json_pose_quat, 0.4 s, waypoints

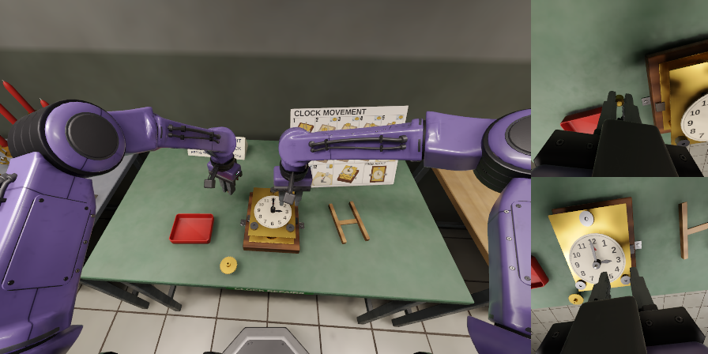R 486 -70 163, -1 0 -100, -1 -100 0, 34. L 576 126 97, -1 0 -100, -48 -88 0, 14. Base. Head 0 50. Camera 127 0 696, 64 0 -77, 0 -100 0
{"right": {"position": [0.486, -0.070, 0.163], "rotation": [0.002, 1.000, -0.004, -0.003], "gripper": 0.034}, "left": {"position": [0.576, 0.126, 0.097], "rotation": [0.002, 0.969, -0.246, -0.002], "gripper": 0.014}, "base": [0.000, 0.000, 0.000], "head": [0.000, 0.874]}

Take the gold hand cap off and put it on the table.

{"right": {"position": [0.493, -0.024, 0.119], "rotation": [-0.003, 1.000, -0.023, 0.001]}, "left": {"position": [0.627, 0.219, 0.053], "rotation": [-0.001, 0.969, -0.245, 0.000], "gripper": 0.000}}
